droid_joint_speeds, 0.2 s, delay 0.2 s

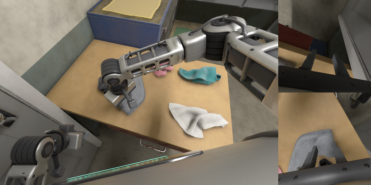R joints 76 12 -105 97 69 -80 53, 370 -7 866, 7 -10 -99, -60 79 -12, 40. L joints -30 10 -6 136 8 -81 -5, 281 192 833, 39 -12 -91, 29 96 0, 46. Torso joints 478. Base. Head -12 57. Camera 108 -14 1337, 53 -11 -84, -20 -98 0

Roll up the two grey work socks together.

[-0.02, -0.50, -0.24, -0.18, -0.22, -0.45, 0.42, 0.63, 0.00, 0.00, 0.00, 0.00, 0.00, 0.00, 0.00, 0.58, 0.000, 0.000, 0.000, 0.00, 0.00, 0.00]
